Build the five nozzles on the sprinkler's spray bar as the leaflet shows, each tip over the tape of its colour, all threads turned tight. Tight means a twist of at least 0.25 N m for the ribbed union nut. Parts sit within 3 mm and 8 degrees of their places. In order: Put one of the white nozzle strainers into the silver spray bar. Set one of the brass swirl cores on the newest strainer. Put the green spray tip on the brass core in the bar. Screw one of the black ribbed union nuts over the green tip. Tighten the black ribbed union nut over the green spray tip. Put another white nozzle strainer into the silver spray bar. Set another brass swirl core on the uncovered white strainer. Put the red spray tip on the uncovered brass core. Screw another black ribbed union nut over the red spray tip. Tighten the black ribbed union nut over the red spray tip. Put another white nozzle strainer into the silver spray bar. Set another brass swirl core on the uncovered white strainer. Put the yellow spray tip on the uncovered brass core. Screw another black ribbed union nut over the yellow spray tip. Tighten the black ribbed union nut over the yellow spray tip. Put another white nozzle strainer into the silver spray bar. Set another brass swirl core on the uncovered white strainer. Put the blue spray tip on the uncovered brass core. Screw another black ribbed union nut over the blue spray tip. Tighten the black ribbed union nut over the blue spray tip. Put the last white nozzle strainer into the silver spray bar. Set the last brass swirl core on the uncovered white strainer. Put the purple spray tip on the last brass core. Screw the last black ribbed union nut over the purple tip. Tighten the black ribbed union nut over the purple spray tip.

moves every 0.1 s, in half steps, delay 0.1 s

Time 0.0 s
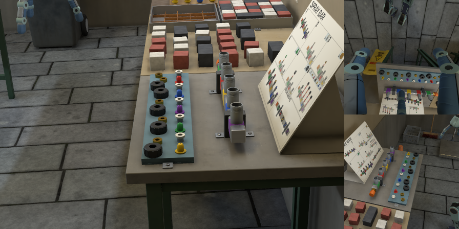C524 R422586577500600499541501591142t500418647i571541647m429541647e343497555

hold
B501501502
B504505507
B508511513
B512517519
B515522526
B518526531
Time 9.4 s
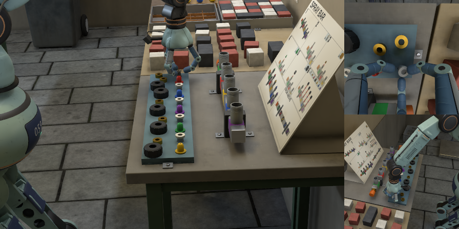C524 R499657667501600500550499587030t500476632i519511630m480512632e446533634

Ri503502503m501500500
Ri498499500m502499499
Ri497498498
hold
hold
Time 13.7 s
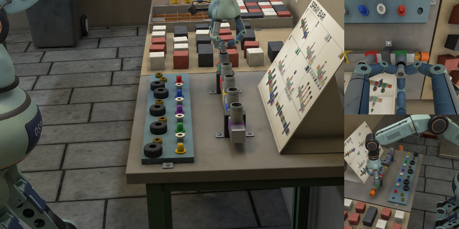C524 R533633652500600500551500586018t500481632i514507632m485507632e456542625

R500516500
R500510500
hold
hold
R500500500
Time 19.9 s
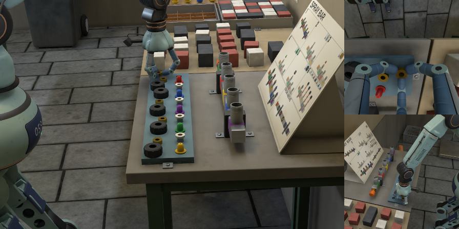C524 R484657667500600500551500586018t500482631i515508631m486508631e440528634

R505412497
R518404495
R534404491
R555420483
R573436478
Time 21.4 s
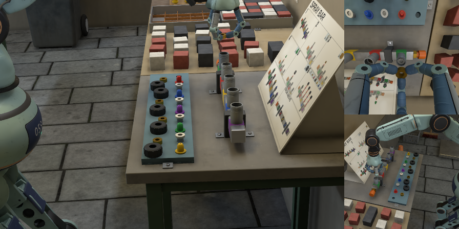C524 R533626652500600500551500586018t500482632i515508631m486508631e454539625

R500500500
hold
hold
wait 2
R500518500
R500534500
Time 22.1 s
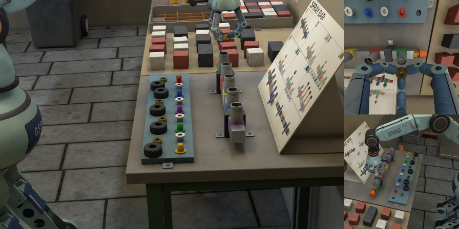C524 R533626652500600500551500586018t500482632i515508631m486508631e454539625

R502540501
R500536500
R500530500
R500522500
R500514500
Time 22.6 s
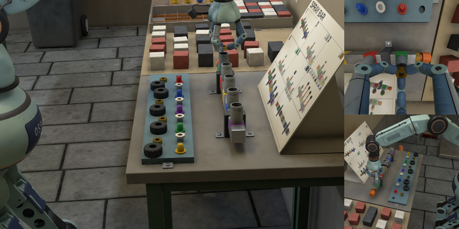C524 R533636652500600500551500586018t500482632i515508631m486508631e456543625

R500508500
hold
hold
Rt500503498i496497498m504498498
Rt500501499i498499499m501499499
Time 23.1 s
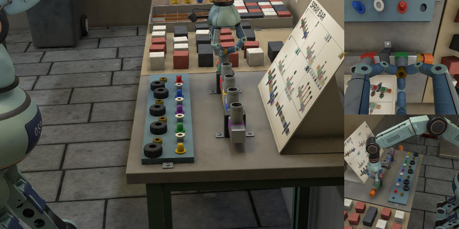C524 R533638652500600500551500586018t500482632i515508631m486508631e457543625

Rt500499500i501501500m499500500
Rt500497500i503502500m497501500
Rt500496500m497502500
Rt500497500
hold
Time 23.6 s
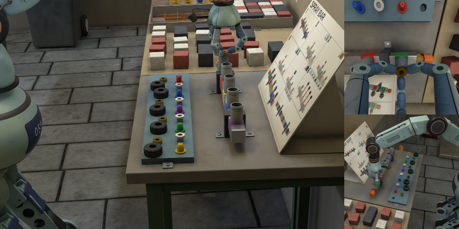C524 R533638652500600500551500586024t500479632i517510632m483509631e457543625

Ri501501501m499501501
R500498500t500500501i502501501m499501501
R501480498
R497460491m499501500
R484456462m499501500
R470464431t500499500
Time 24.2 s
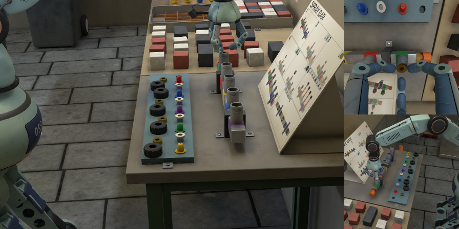C524 R533633651500600500551500586029t500478633i520511632m481511632e456541625

R462474410
R458486404
R458494402
R459498400
R459500400
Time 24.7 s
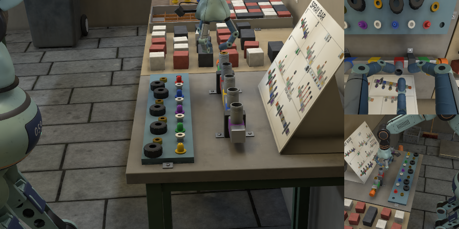C524 R523627628500600500551500586030t500477633i520511632m480511632e446526612

R459502400
R460506403
R460510403
R459514400
R458518402
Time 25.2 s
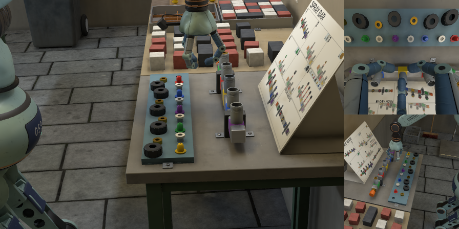C524 R512628601500600501551499586030t500477633i520511632m480511632e439518601

R461528407
R462538410
R467554421
R475564438
R484560462
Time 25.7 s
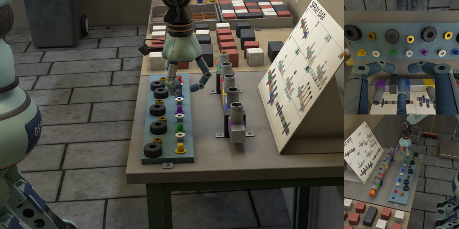C524 R501638576500600501551499586030t500477633i520511632m480511632e437517591

R492546483
R499526496
hold
hold
hold
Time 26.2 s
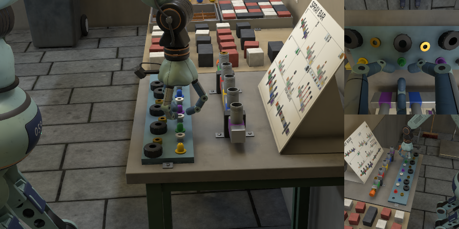C524 R499648571500600500551500586030t500477633i520511632m480511632e442522587

hold
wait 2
R500514500t500502499i498499499m501499499
R499528502t500504499i495498498m504497498
R499534502t500501500i499500500m501499500
R500530500t500503499i497498498m504498498
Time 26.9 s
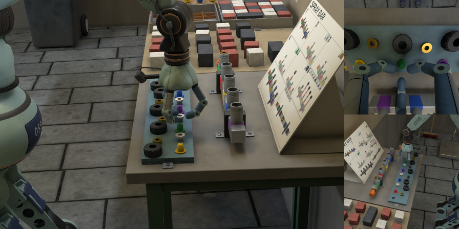C524 R499652571500600500551500586025t500479632i517510631m482510631e443523587

R500526500t500500501i500499500m501500500
R500520500t500502499i496498499m503498499
R500514500t500499501i501501502m499501502
R500508500
Rt500499501
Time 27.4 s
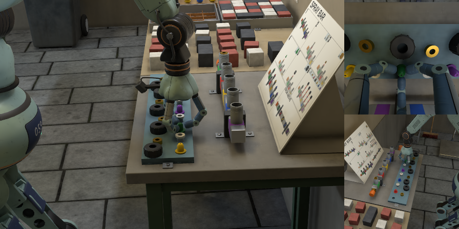C524 R499657571500600500551500586022t500480632i516509632m484509632e447526586

hold
R500500500
hold
Rt500506500i496497500m504497500
hold
Rt500505500i495497500m504497500
Rt500504500i495498500m505498500
Rt500504500i495498500m505498500
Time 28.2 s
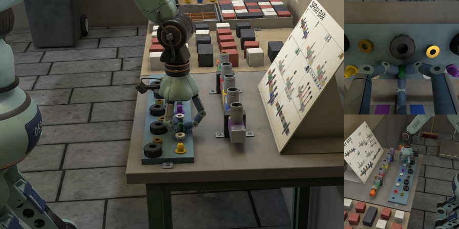C524 R499658571500600500551500586015t500485633i514507633m486508633e447527586

Rt500500499i498499499m502499499
Rt500502498i496497496m504497496
Rt500504496i493496494m507496494
R500498500t500505496i492496494m508496494
R500480500
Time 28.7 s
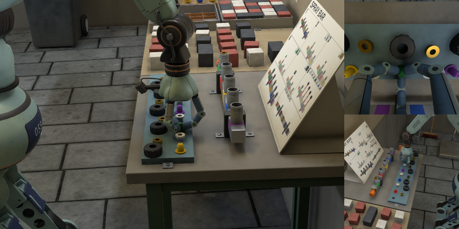C524 R499658571500600500551500586011t500486632i512506632m488506632e447527586

R500458500
R501434504
R503416511t500504498
R512410531500496500500
R519416547500490500500
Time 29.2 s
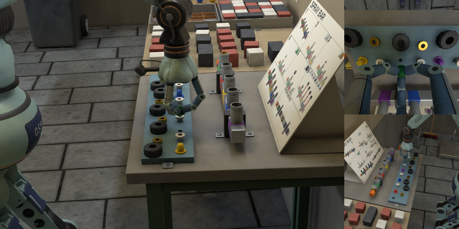C524 R499644572500600500551500586011t500487631i512506632m488506632e440520589

R529428565500484500500
R532444576500482500500
R537460586500482500500
R540470591500480500500
R539480593502478501500
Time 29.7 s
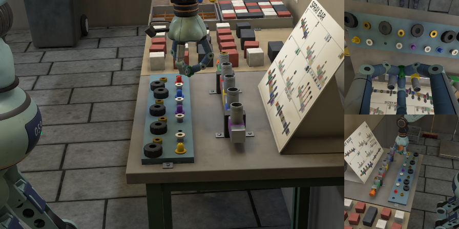C524 R507626590501600499538500592011t500487632i512506632m488506632e435515597

R539486595502478501500
R539494595500478500500
R541496595500478500500
R541498595502478501500
R541500595502480499500
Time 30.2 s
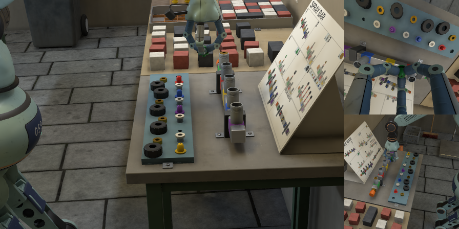C524 R518623616500600499518501598011t500487632i512506632m488506632e441520607

R539502595501482498500
R539502595501482498500
R540504591502484501500
R536506582502490501500
R527508564501494498500
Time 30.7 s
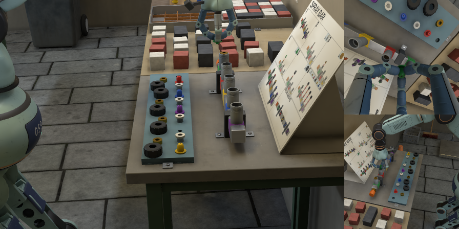C524 R529623642500600499501501600011t500487632i512506632m488506632e450532619

R516508544501498498500
R508504521
hold
hold
hold
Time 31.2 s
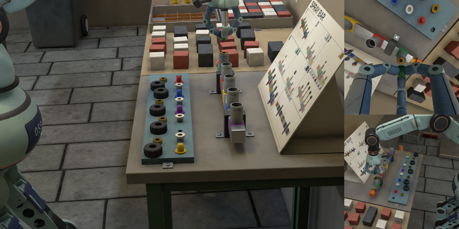C524 R533625652500600500498500600011t500487632i512506632m488506632e454539625

hold
hold
hold
R500516500
R500534500
R500540500
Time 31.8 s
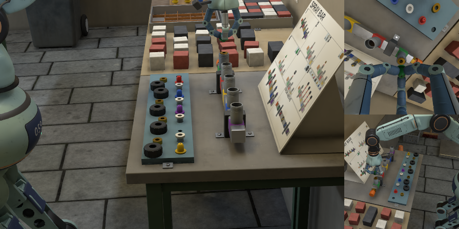C524 R533627652500600500498500600011t500487632i512506632m488506632e454539624

R500536500
R501528498
R501520498
R500512500
R499508502
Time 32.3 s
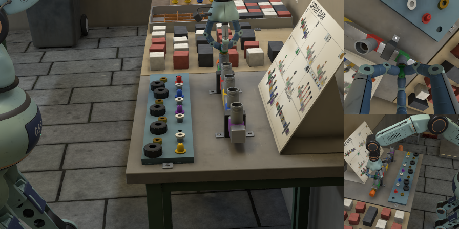C524 R533635652500600500498500600011t500487632i512506632m488506632e456542625

hold
R500502500
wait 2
Rt500503498i494497496m505497496
Rt500501500i498499499m502499499
Rt500499500i501500500m499501500
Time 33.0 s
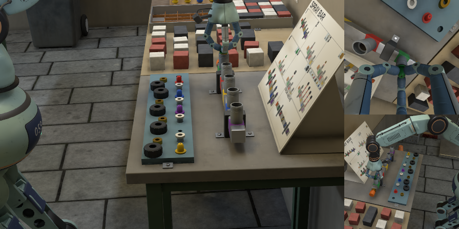C524 R533635652500600500498500600011t500486632i512506632m488506632e456542625

Rt500497500i503502500m497502500
Rt500495500i504503500m496502500
Rt500483500i515509500m485509500
hold
Ri510506500m490506500
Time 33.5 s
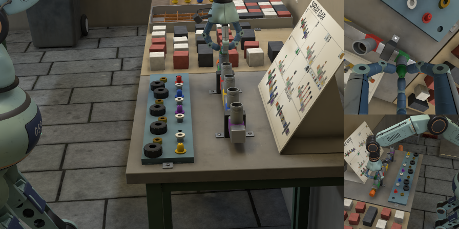C524 R533635652500600500498500600033t500474632i521512632m479512632e456542625

Rt500497500
hold
R500498500
R500482500
R495464496
R473456486500496500500
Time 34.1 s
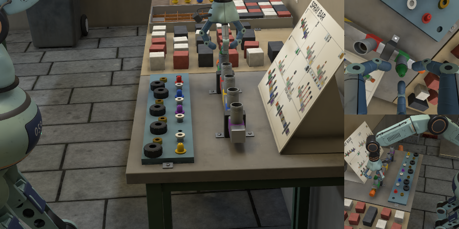C524 R533634652500600500498500600048t500468632i528516632m472516632e456542625

R448456472500492500500
R426468461500486500500
R415486456499480502500
R412498453499474502500
R414506454499470502500
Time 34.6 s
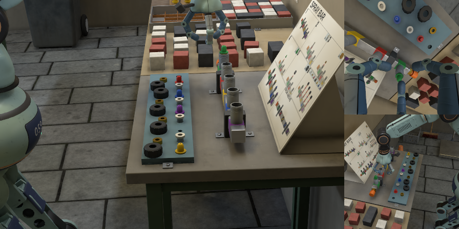C524 R518625644501600500488500599048t500468632i528516632m472516632e443524619

R415514456499468502500
R417522457500468500500
R421538458500470500500
R430554462498472501500
R448568472498474501500
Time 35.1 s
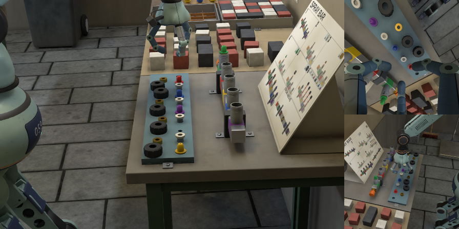C524 R495630632501600501460500592048t500468632i528516632m472516632e430512612

R466572482499480502500
R482562490499488502500
R493546496
R498524499
hold
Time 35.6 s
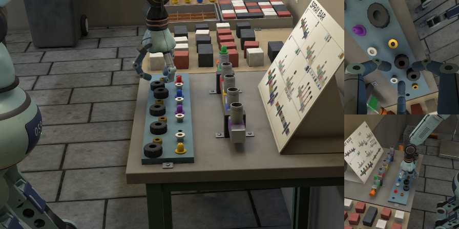C524 R486647627500600500446500584048t500468632i528516632m472516632e435516612

hold
hold
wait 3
R500514500
R500530500
R500534500
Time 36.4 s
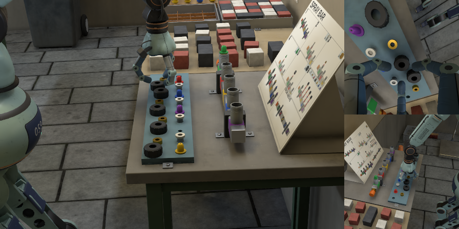C524 R486649627500600500446500584048t500468632i528516632m472516632e436517613

R500530500
R500524500
R500520500
R500514500
R500508500
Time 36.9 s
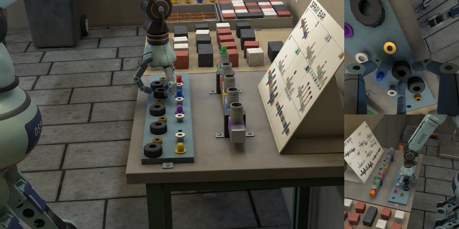C524 R486656627500600500446500584048t500468632i528516632m472516632e441521614

R500504500
hold
hold
Rt500504500i496498500m504498500
hold
Ri496498500m504498500
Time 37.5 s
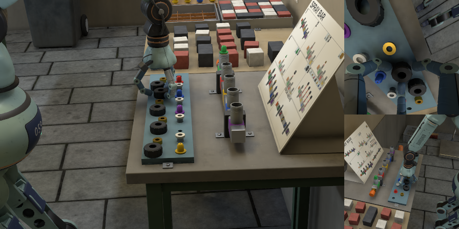C524 R486658627500600500446500584046t500469632i527515632m473515632e441521614

Rt500506500i496498500m504498500
Rt500503500i498499499m502499499
Rt500505498i493496497m506496497
Rt500507496i489493494m511494494
Rt500508496i489493494m511494494
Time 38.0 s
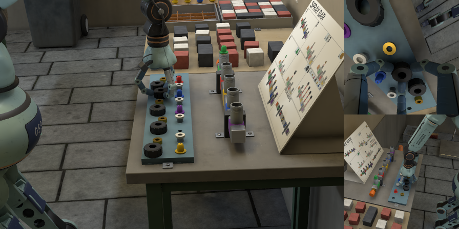C524 R486658627500600500446500584039t500473633i524514633m476514633e441521614

R500498500
R500482500
R500460500
R502434501501496498500
R507414504500490500500
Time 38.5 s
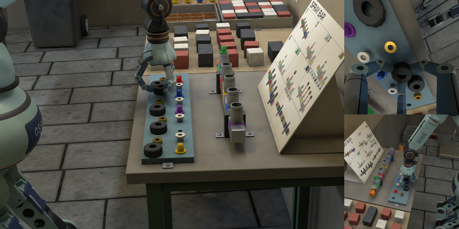C524 R486653627500600500446500584037t500474632i523514632m476514632e439519614

R518406510500480500500
R532412518500472500500
R545430524500466500500
R556446529499464502500
R562462531499466502500
